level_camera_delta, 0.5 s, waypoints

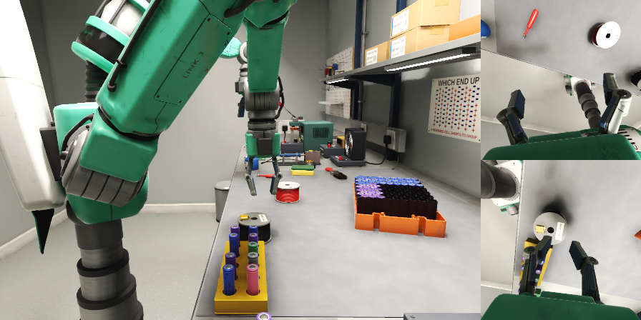R 46 209 672, 0 100 1, 100 0 6, 34. L 31 69 1076, 0 100 0, 46 0 -89, 116. Base. Camera 328, -1 20 98, 100 3 0

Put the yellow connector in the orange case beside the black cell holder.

R453534494500494501500 L500500501500500500500 B500500500
